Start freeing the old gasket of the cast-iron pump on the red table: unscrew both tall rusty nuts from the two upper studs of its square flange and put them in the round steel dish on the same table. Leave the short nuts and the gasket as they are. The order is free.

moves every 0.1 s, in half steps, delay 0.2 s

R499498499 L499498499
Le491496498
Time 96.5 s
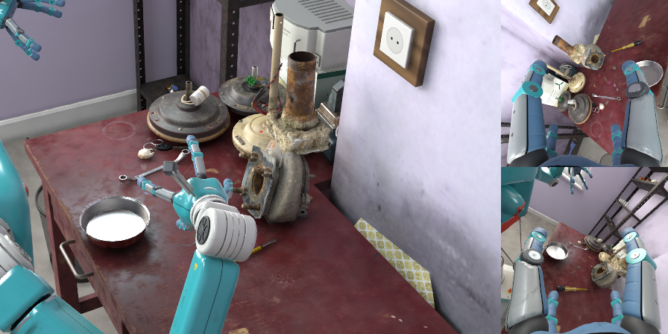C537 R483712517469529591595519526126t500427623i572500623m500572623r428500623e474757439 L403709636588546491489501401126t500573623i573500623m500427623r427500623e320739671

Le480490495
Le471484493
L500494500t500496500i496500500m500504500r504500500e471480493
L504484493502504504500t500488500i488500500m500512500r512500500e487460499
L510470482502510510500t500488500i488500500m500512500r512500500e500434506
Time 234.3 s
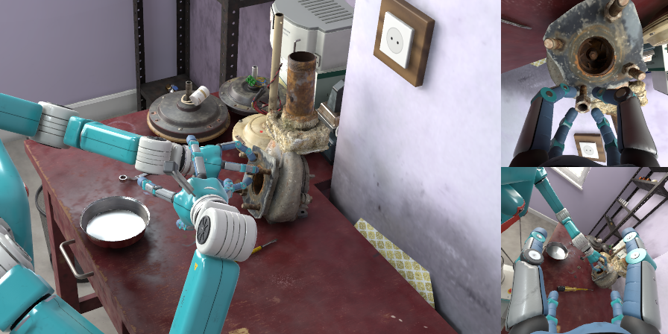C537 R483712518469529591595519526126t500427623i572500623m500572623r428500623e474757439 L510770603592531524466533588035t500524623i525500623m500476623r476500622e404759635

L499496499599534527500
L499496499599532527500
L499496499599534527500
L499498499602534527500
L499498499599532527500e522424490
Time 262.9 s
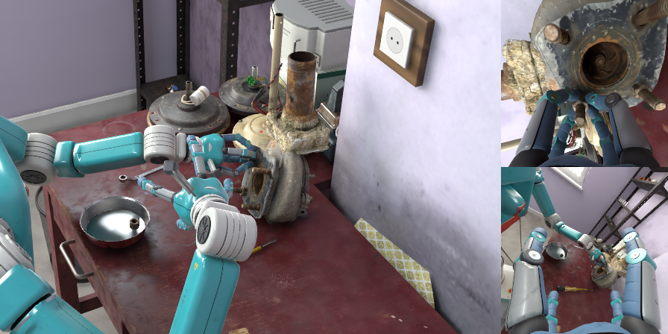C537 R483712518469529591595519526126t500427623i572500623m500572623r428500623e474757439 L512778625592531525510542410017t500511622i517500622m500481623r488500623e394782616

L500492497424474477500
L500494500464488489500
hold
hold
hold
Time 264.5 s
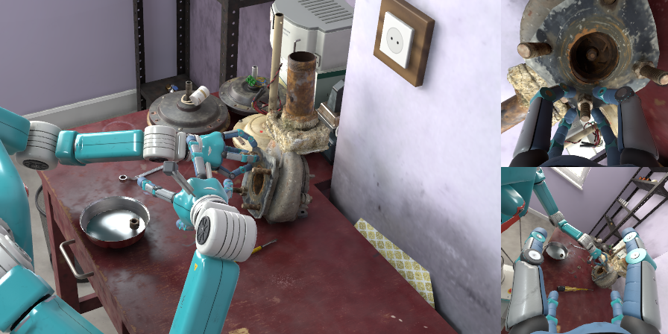C537 R483712518469529591595519526126t500427623i572500623m500572623r428500623e474757439 L511777625592530525474595482037t500526623i525500623m500475623r474500623e394774632

L499498501601532529500e515436552
L497498500601532529500
L497496500601532529500t500500501
L499496499601532529500
L500496500601534529500e522426523
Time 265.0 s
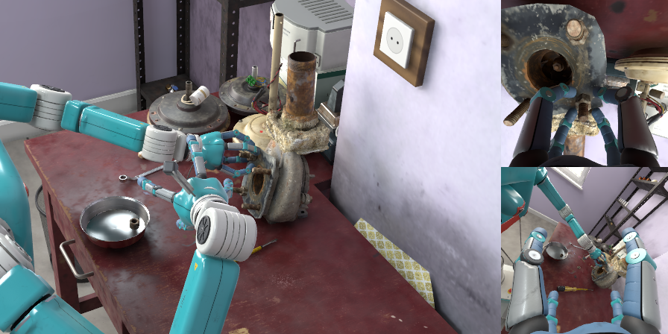C537 R483712518469529591595519526126t500427623i572500623m500572623r428500623e474757439 L511778625592530525461564566036t500525623i525500623m500475623r475500623e398757645

L499496499599534530500
L499496499601532529500
L500498497599532527500
L500496497599532527500e525430493
L499496499599532527500
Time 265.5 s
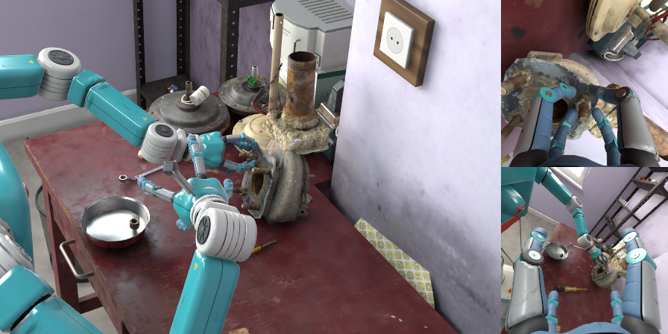C537 R483712518469529591595519526126t500427623i572500623m500572623r428500623e474757439 L511778625592530525488461591036t500525624i525500623m500475623r475500623e404738648

L499496499599532527500t500495500i497500501m500504500r505500500
L498498496601532529500t500494500i496500501m500505500
L498498496601532529500t500494500i495500500m500505500r506500500e527432467
L500498497601532529500t500494500i494500500m500505500r506500500
L499496499592528526500t500494500i494500500m500505500r506500500
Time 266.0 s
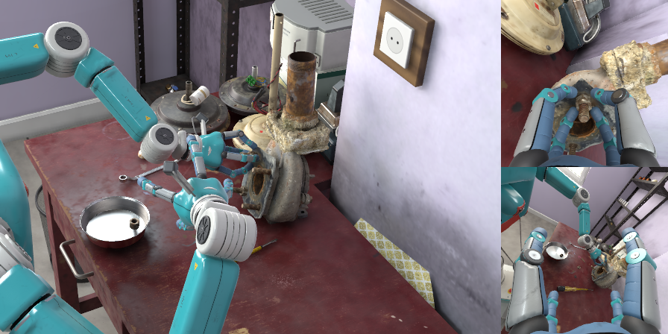C537 R483712518469529591595519526126t500427623i572500623m500572623r428500623e474757439 L511778625592530525526405518026t500519624i521500623m500480623r480500623e411720643

L497496500558518517500t500494500i494500500m500505500r506500500
L499496499520506505500t500494500i494500500m500505500r506500500
Lt500498499i497500499m500503499r504500499
Lt500494496i491500495m500509495r510500494
L500498500491498498500t500490494i485500492m500516492r516500491
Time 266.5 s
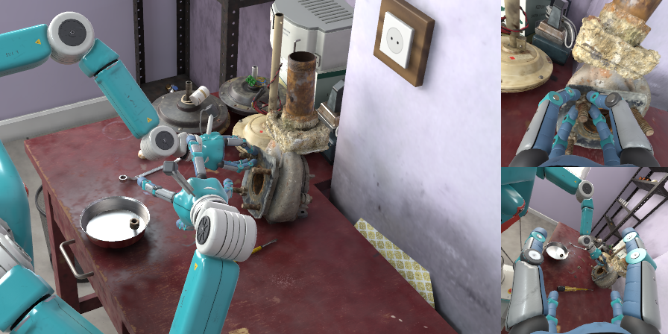C537 R483712518469529591595519526126t500427623i572500623m500572623r428500623e474757439 L511778625592530525535408481018t500513624i517500625m500482624r484500625e414713637

L499498501456486490500t500488493i482500490m500518490r518500489
L496498502420474479500
L496498502402468474500t500491495i485500492m500517491r515500492e474552538
L496498502398468473500t500490495i483500491r517500491
L496500502399468471500
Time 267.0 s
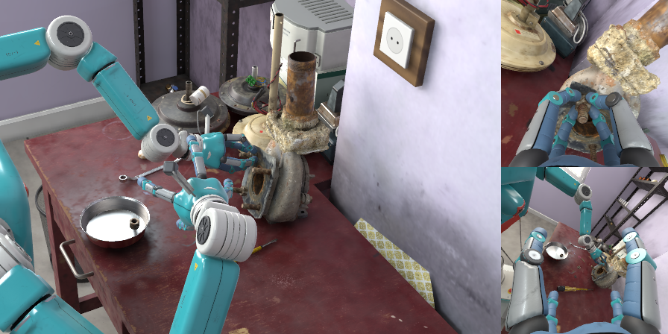C537 R483712518469529591595519526126t500427623i572500623m500572623r428500623e474757439 L511778626592531525522409534016t500512623i516500623m500483623r485500623e410721643

L496500502399466471500i483499491r517499491e476566521
L496498502399466471500i484499491r517499491
L497498500397466471500
L497498500398468470500
L497498500399468471500t500492496i486499493m500516492r514499492e477568496
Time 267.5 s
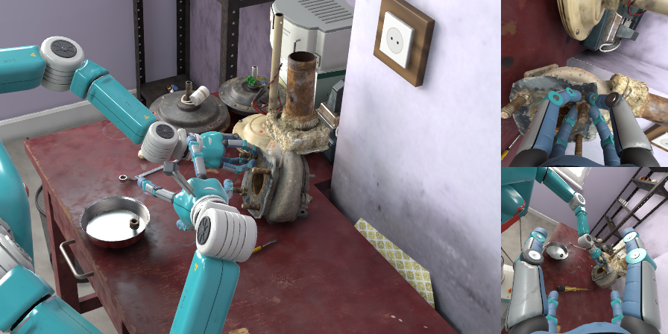C537 R483712518469529591595519526126t500427623i572500623m500572623r428500623e474757439 L511778626592531525482477595016t500512623i515500623m500483623r485500623e403739649

L497498500399466471500t500494497i489499495m500513494r512499494
L497498497399466471500i489499495r512499494
L499498499399466471500i488498494m500514493r512498494e482568475
L499498499401468470500i488498494m500515493r512498494
L499496499402468471500i488498495r511498495
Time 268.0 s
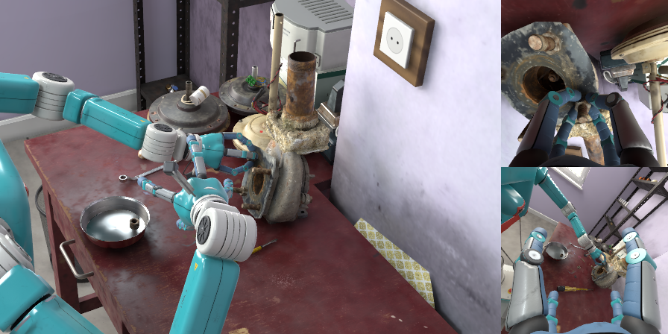C537 R483712518469529591595519526126t500427623i572500623m500572623r428500623e474757439 L511778626592531525460569560016t500512623i516500623m500483623r486500623e398758645

L499496499401468473500i488498494r511498494
L499496499401466473500i488498494r511498494e489554447
L499496499402466471500t500494497i488498494r512498494
L499496499401466470500i488498494r512498495
L497496500399466471500i488498495r512498495e495542431
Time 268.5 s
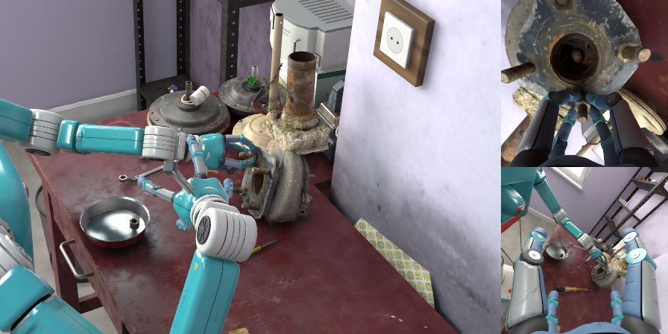C537 R483712517469529591595519526126t500427623i572500623m500572623r428500623e474757439 L511778625592531525478591466016t500512623i516500623m500483623r485500623e394775631

L497496500399466471500i488497494r512497494
L500496500401466473500t500495497i490498495m500512494r509498495
L497496500401466473500t500498499i496499498m500504498r503499498
L497496500414470476500t500501500i501500500m500499500r499500500e505510435
L500496503486494495500t500502500i502500500m500498500r498500500
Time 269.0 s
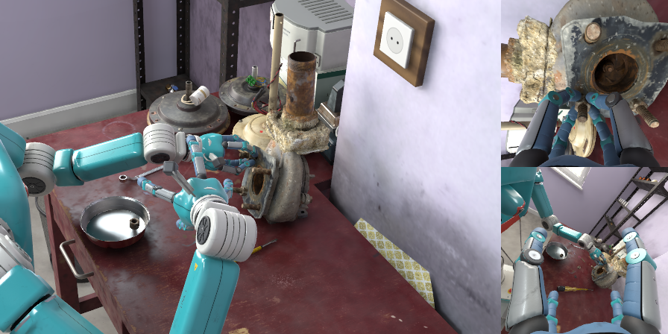C537 R483712517469529591595519526126t500427623i572500623m500572623r428500623e474757439 L511777625592531525521514403017t500513623i517500623m500482623r485500623e394783609

L500496506562520515500t500503500i503500500m500497500r497500500
L502496504595532526500t500504500i504500500m500496500r496500500
L501496501603534529500t500510500i507500500m500493500r492500500
L500496500605534530500t500510499i505500500m500496500e500466584
L499496499602534530500t500507500
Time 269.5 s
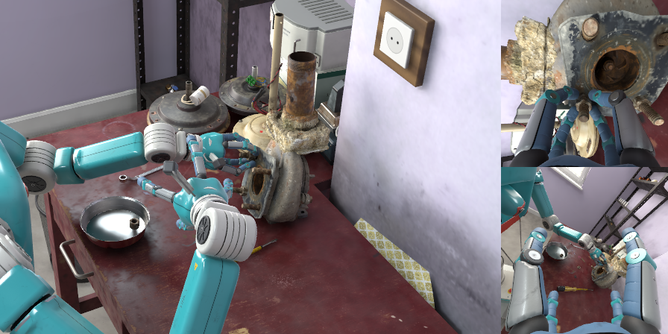C537 R483712517469529591595519526126t500427623i572500623m500572623r428500623e474757439 L512778626592530526496570429032t500522623i523500623m500477623r478500623e394781620

L499496499601534529500t500501500
L499496499601534529500e508446566
L499496499599534527500
L499496501599534527500
L500496500601534529500
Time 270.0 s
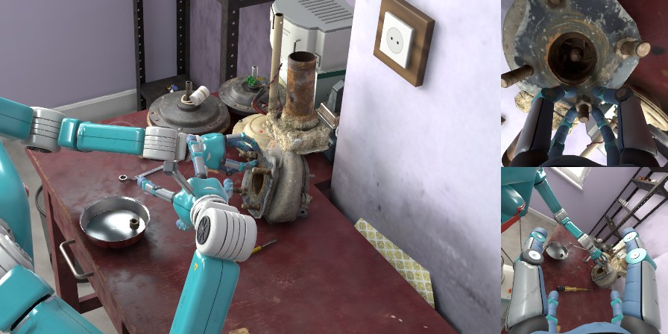C537 R483712518469529591595519526126t500427623i572500623m500572623r428500623e474757439 L512778625592530525464591522036t500525623i525500623m500476623r475500623e396767638

L499496499599532527500e519430536
L499496499601532529500
L499496499598532529500
L499496499598532529500
L499496499601532529500
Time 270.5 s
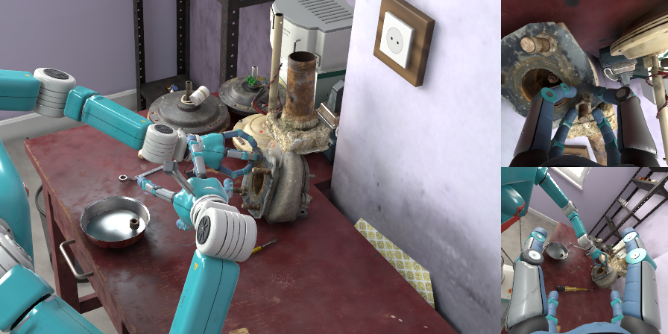C537 R483712518469529591595519526126t500427623i572500623m500572623r428500623e474757439 L511778625592531525468521592036t500525623i525500623m500476623r475500623e400749647

L499496499601532529500e523430502
L499498499601534529500
L500498497601534529500e523430489
L500498497601532529500
L500496497599532527500
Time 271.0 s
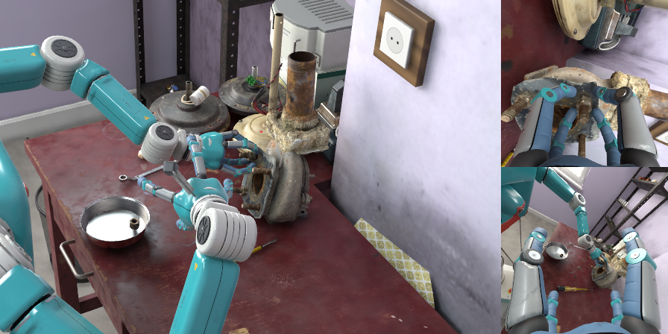C537 R483712518469529591595519526126t500427623i572500623m500572623r428500623e474757439 L511778626592530525504430571036t500525623i525500623m500476623r475500623e407731647

L499498499601532529500t500495500i495500500m500505500r505500500e527436467
L499498499599532527500i494500500r506500500
L500496497592530526500t500495500i494500500m500506500r506500500
L497496500558518517500t500495500i494500500m500506500r506500500
L497496500t500495500i494500500m500506500r506500500
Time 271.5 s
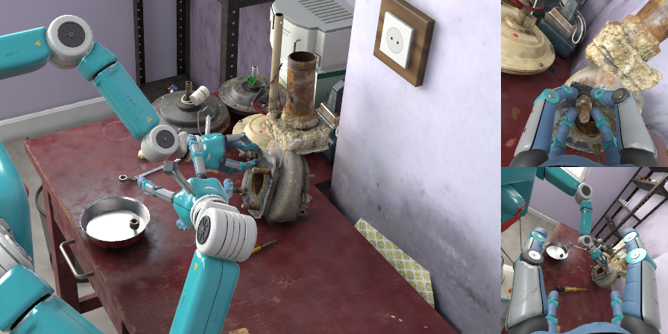C537 R483712517469529591595519526126t500427623i572500623m500572623r428500623e474757439 L512778626592531525535407485026t500520623i519500624m500481624r480500624e413714638

Lt500495500i494500500m500506500r506500500
Lt500498500i494500499m500501499
L499498499493498499500t500497499i496500498m500505498r505500498
L499498499457486488500t500493496i490500494m500512494r511500494
L499498499419474476500t500489494i484500491m500518491r516500491e482544532
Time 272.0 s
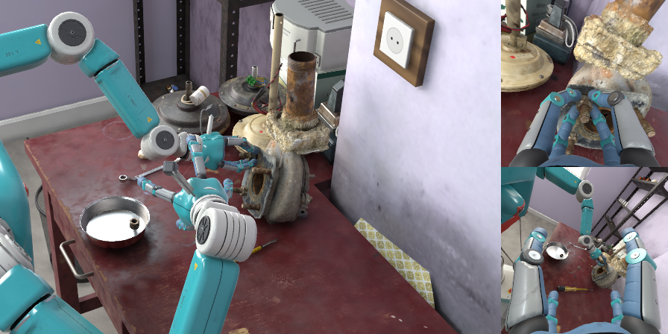C537 R483712517469529591595519526126t500427623i572500623m500572623r428500623e474757439 L511778626592531525535407488020t500516624i515500624m500483624r484500624e414713638

L499498499402468471500t500488493i482500490m500519490r517500490
L497496500401468473500
L497496500401468473500t500489494
L497496500399468471500
L497496500399468471500e477564514
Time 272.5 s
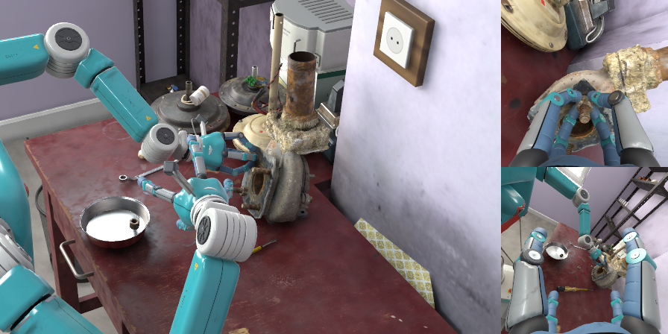C537 R483712518469529591595519526126t500427623i572500623m500572623r428500623e474757439 L511778625592531525506427568018t500515623i515500623m500484623r485500623e408728646

L497496500399468471500
L497496500399466471500
L497496500399466471500
L497496500399468471500e480566490
L497496500401468470500
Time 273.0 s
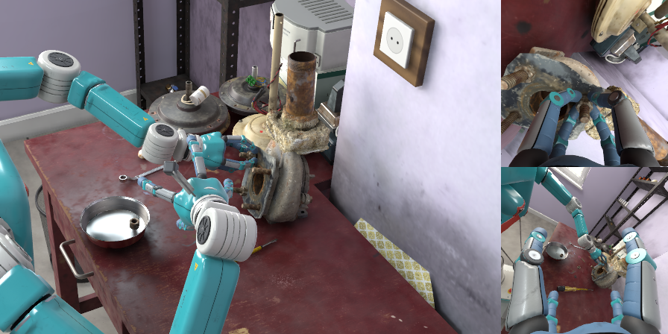C537 R483712518469529591595519526126t500427623i572500623m500572623r428500623e474757439 L512778625592531525466527590017t500515623i514500623m500484623r485500623e401747648

L497496500402468471500
L497496500401468473500e483564468
L497496500401466473500
L497496500401466473500
L499498499399466471500e487558448
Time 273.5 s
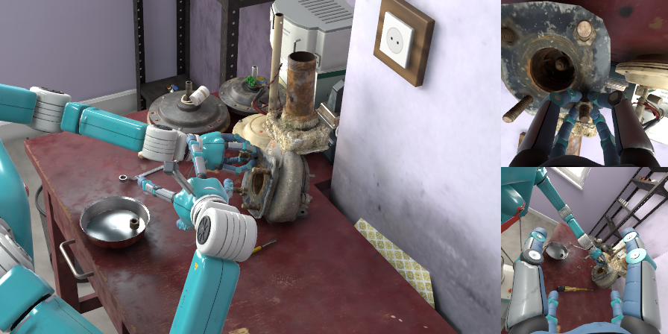C537 R483712517469529591595519526126t500427623i572500623m500572623r428500623e474757439 L512778625592531525465592515017t500515623i515500623m500484623r486500623e396765640

L499498499401466470500
L499496499399466471500
L499496499401468473500
L499496499402468471500e496534429
L499496499402466471500t500492496i486500493m501514493r513500494
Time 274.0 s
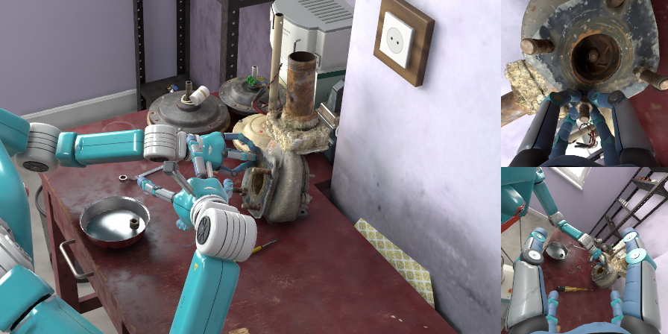C537 R483712517469529591595519526126t500427623i572500623m500572623r428500623e474757439 L512777625592531525498566425017t500515623i515500623m500484623r486500623e394779623

L497496497401466473500t500497499i495500498m500505498r504500498
L497498497414472476500t500501500i501500500m500499500r499500500
L499498499486496495500t500502500i502500500m500498500r498500500e498502493
L499498499560520517500t500503500i503500500m500497500r497500500
L497496500595530526500t500504500i503500500m500497500r496500500
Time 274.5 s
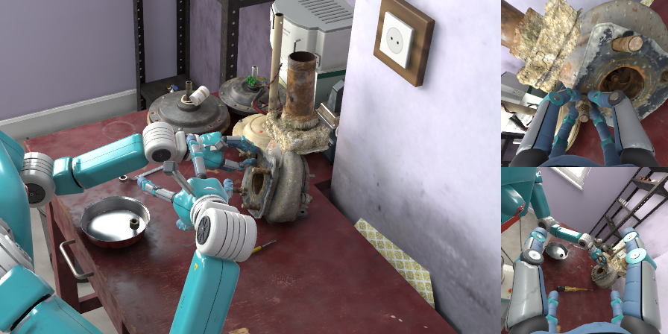C537 R483712517469529591595519526126t500427623i572500623m500572623r428500623e474757439 L511777625592531525520520404022t500517623i518500624m500482624r484500623e394783608

L499494499602534527500t500507500i508500499m500493500r492500500e497476584
L500496500602534527500
L499496501601534529500i505500499m500496499
L499496499601534529500i501500500e507452570
L499496499599532527500
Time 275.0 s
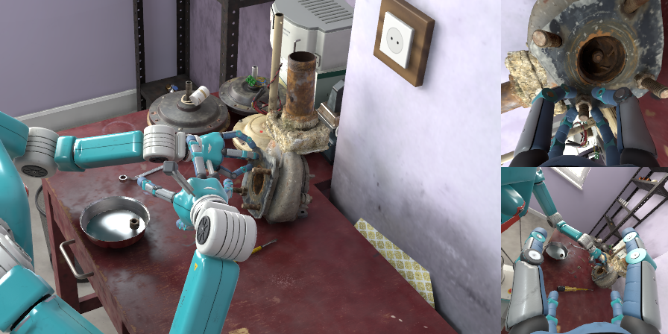C537 R483712518469529591595519526126t500427623i572500623m500572623r428500623e474757439 L511777625592530525480591462035t500524623i525500623m500476623r476500623e394776628

L499496501599532527500
L500496500598534529500e514436553
L500496500601534529500
L499496499601532529500
L499496499599532527500e520430529
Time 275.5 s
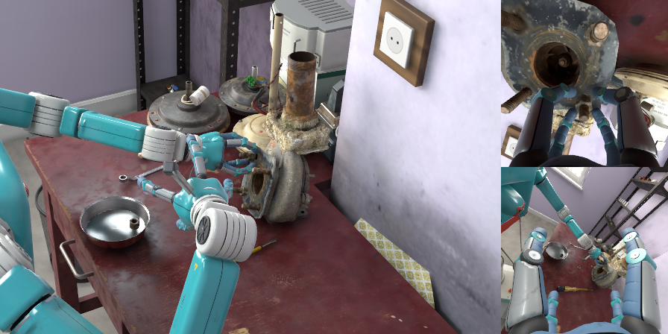C537 R483712518469529591595519526126t500427623i572500623m500572623r428500623e474757439 L511778625592530525461577550036t500524623i525500623m500475623r475500623e397760643

L499496499601532529500
L499496499601532529500
L500496497598532529500
L499496499598532529500e524430500
L499498499601532529500
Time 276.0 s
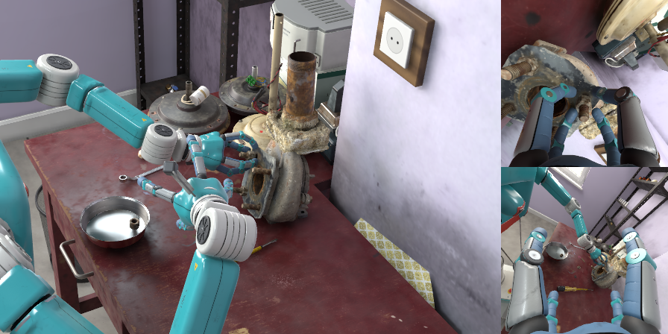C537 R483712518469529591595519526126t500427623i572500623m500572623r428500623e474757439 L511778625592530525480481596036t500524623i525500623m500475623r475500623e403742649

L499498499601532529500
L500498497601532529500e526432480
L498496496601532529500
L498496496599532527500t500496500i496500500m500504500r505500500
L499498499598532529500t500495500i495500500r506500500
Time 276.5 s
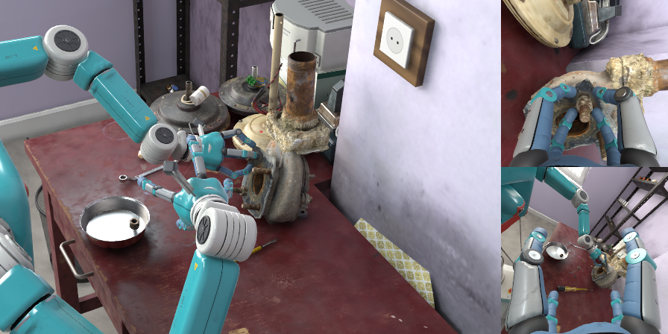C537 R483712517469529591595519526126t500427623i572500623m500572623r428500623e474757439 L511778625592530526519409538036t500524623i525500623m500475623r475500623e410723644

L499498499594530528500t500495500i495500500m500504500r506500500e523444459
L499496499559518515500t500495500i495500500m500505500r506500500
L499496499520506505500t500495500i495500500r506500500
Lt500495500i495500500m500505500r506500500
Lt500497500i494500500m500505500r506500499
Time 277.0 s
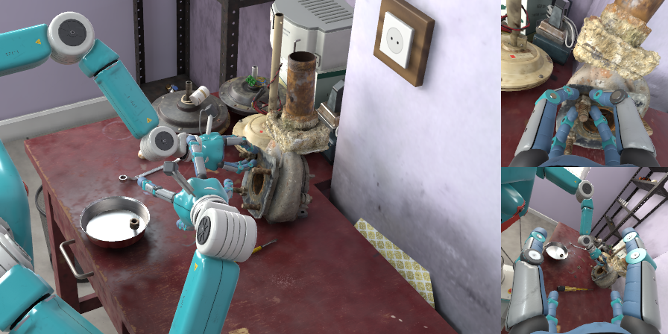C537 R483712518469529591595519526126t500427623i572500623m500572623r428500623e474757439 L511778625592530525535408481022t500517623i517500623m500482623r484500624e414713637

L499498499491498498500t500501500i496500500m500501500r501500499
L500498500456486490500t500495497i493500496m500506497r508500496
L500496500418474477500t500490495i487500492m500512493r514500492
L499496501401468473500t500489495i485500491m500513493r516500492e477556538
L497496500399468471500t500492496i488500494m500510495r513500494
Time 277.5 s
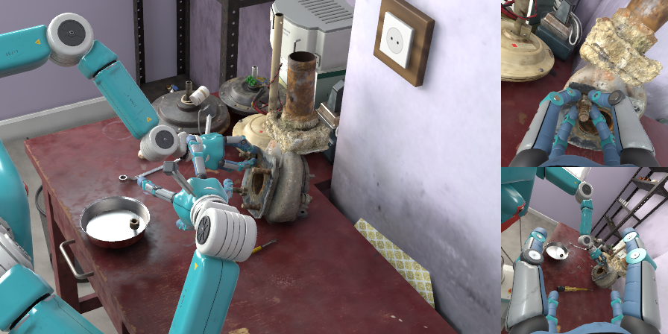C537 R483712518469529591595519526126t500427623i572500623m500572623r428500623e474757439 L511778625592531525524406525018t500515623i515500623m500484622r486500623e412718642

L496496502399468471500t500491496i487500493m500511495r514500493
L496496502399468471500t500490495i485500492m500513494r516500492
L496496502401468473500t500489494i483500491m500515492r518500490e477560514
L496496502401468473500
L496496502399466471500
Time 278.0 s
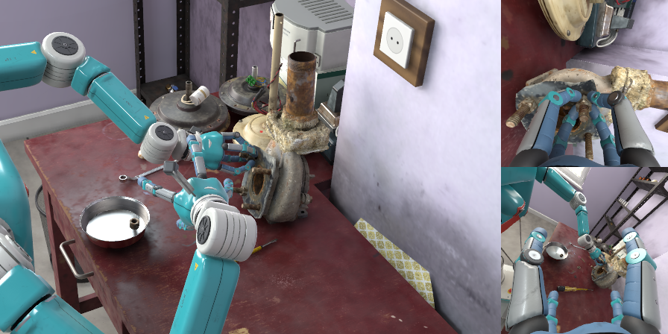C537 R483712518469529591595519526126t500427623i572500623m500572623r428500623e474757439 L511778625592531525490459590017t500515623i515500623m500484623r486500623e405735648

L496496502399466471500t500490495r517500491
L496496502399468471500e480566490
L496496502401468473500
L497496500401466473500
L497498500402466471500
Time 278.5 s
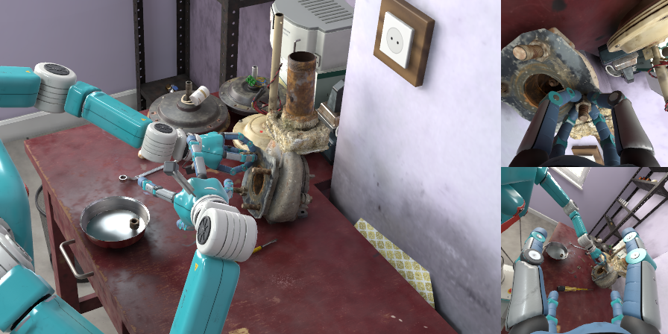C537 R483712517469529591595519526126t500427623i572500623m500572623r428500623e474757439 L511778625592531524462554575017t500514622i515500623m500484622r486500623e399754647

L497498500401466470500e482566463
L497496500399466471500
L497496500401468473500
L497498500401468473500
L497498500401466473500
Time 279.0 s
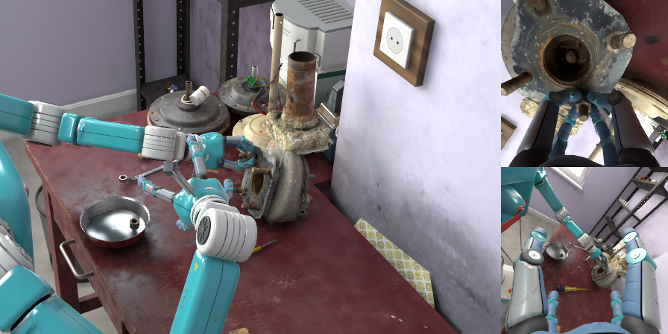C537 R483712517469529591595519526126t500427623i572500623m500572623r428500623e474757439 L511778625592531525472595485017t500515623i515500623m500484622r486500623e394771635

L499498499399464471500e495542428
L499498499399466471500
L499496499399466471500t500492496i487500493m500511495r513500494
L497496497401466473500t500497499i495500498m500504499r504500498
L497498497415470475500t500501500i501500500m500499500r499500500
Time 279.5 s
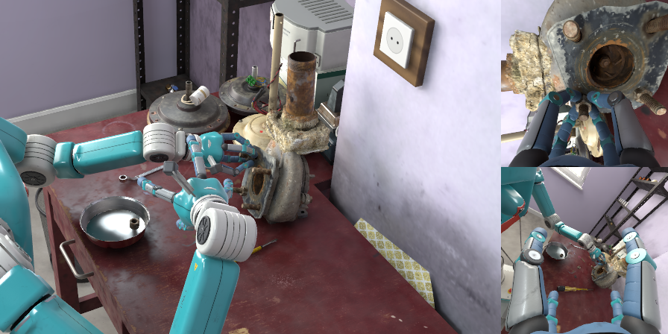C537 R483712517469529591595519526126t500427623i572500623m500572623r428500623e474757439 L511777625592531525511541409017t500515623i515500623m500484622r486500623e394782615

L499496499486494495500t500502500i502500500m500498500r498500500e500502492
L499496499560520517500t500503500i503500500m500497500r497500500
L500494500595532526500t500503500i503500500m500496500r496500500
L500494497602534527500t500507499i506500499m500493500r491500499
L498494496602534527500t500506500i506500500r492500500e500466581
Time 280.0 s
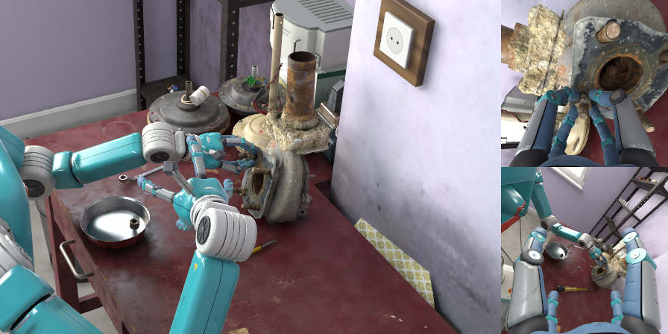C537 R483712518469529591595519526126t500427623i572500623m500572623r428500623e474757439 L511777626592531525509546412025t500519623i520500624m500481623r483500623e393782616

L499496499601534529500t500504500i504500500
L500498500599534530500
L500498497599534527500r499500500
L499496499599534527500e512442559
L500494500601532529500
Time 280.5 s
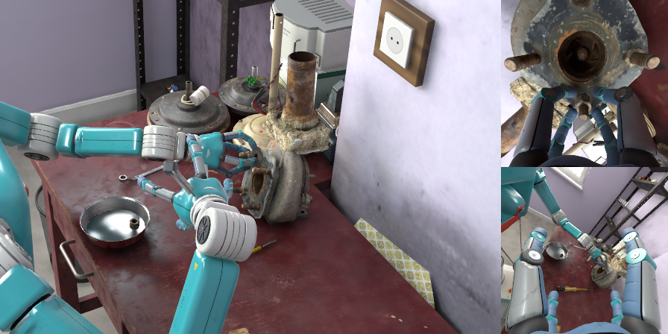C537 R483712517469529591595519526126t500427623i572500623m500572623r428500623e474757439 L511778625592530525468595502036t500525623i525500623m500476623r475500623e394771635

L500496500599532527500
L499496499599534527500
L499496499598532529500e521426530
L499496499601532529500
L499496499601534529500
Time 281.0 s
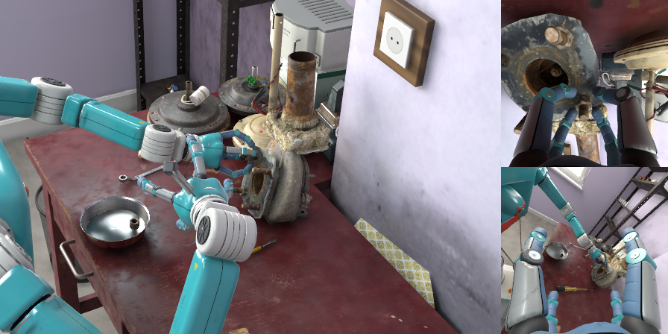C537 R483712518469529591595519526126t500427623i572500623m500572623r428500623e474757439 L511778625592530525462549579036t500525623i525500623m500475623r475500623e399753647

L499498499601534529500
L499496499599532527500e524430500
L500496497599532527500
L499496499601532529500
L499498499601532529500
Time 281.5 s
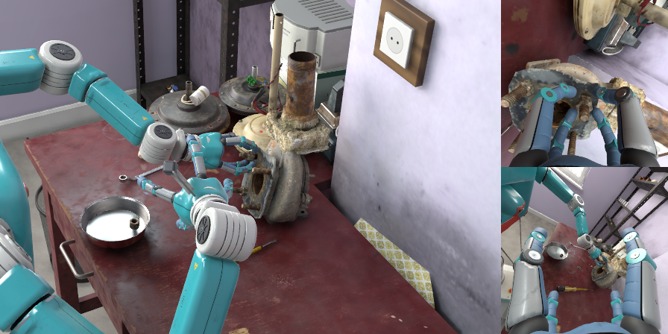C537 R483712517469529591595519526126t500427623i572500623m500572623r428500623e474757439 L511778625592530525496445583036t500525623i525500623m500475623r475500623e405734648

L498498496599532527500e526434475
L498498496599532527500t500496500i495500500m500503501r504500500
L499498499599532527500t500495500m500504501r505500500
L499498499595530526500t500495500i495500500m500504500r505500500
L499496499558518517500t500495500i494500500m500506500r505500500
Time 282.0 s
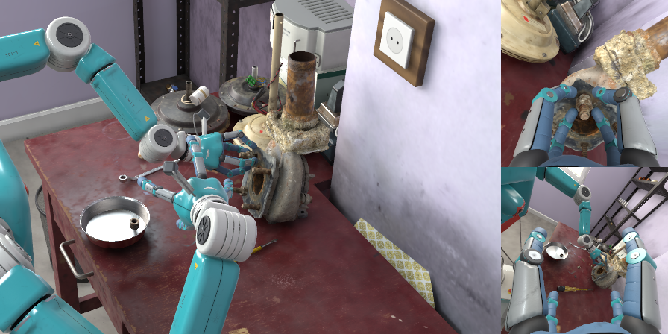C537 R483712518469529591595519526126t500427623i572500623m500572623r428500623e474757439 L511778625592530525531405500030t500521623i521500623m500478624r478500623e412717641

L499496499519506506500t500495500i494500500m500506500r505500500
Lt500495500i494500500m500506500r505500500
L499498499500500500500t500495500i499500500m500506500r505500500
L499498499493496499500t500500499i500500499m500506500r501500500
L499498499457486488500t500497498i493500497m500505497r506500497e492518515
